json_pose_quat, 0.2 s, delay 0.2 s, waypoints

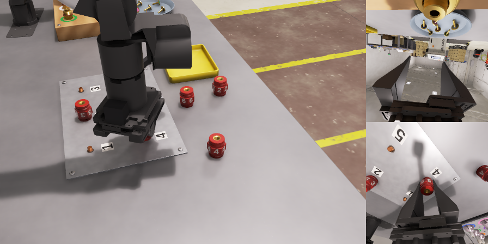R 378 -262 27, 0 1 -100, 92 -39 0, 27. L 358 296 106, 89 -6 -46, 10 99 7, 75. Camera 395 -759 435, 8 78 -63, 99 -12 -2
{"right": {"position": [0.378, -0.262, 0.027], "rotation": [0.004, -0.833, -0.553, -0.004], "gripper": 0.027}, "left": {"position": [0.358, 0.296, 0.106], "rotation": [0.520, 0.062, 0.852, 0.001], "gripper": 0.075}}

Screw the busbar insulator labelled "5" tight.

{"right": {"position": [0.377, -0.262, 0.027], "rotation": [0.005, -0.858, -0.513, -0.003], "gripper": 0.043}, "left": {"position": [0.359, 0.296, 0.106]}}
